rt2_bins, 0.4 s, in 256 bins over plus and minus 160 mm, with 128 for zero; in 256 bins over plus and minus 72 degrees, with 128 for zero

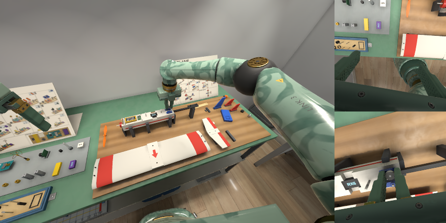R 589 -81 140, 1 1 -100, 18 -98 -1, 17. L 363 342 330, 0 0 -100, 0 -100 0, 110. Base. Head -8 46. Camera 147 -11 565, 69 -10 -72, -14 -99 0

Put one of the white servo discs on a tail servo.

0 128 129 140 128 128 128 255 128 128 128 128 128 128 0 128 128 128 128 128
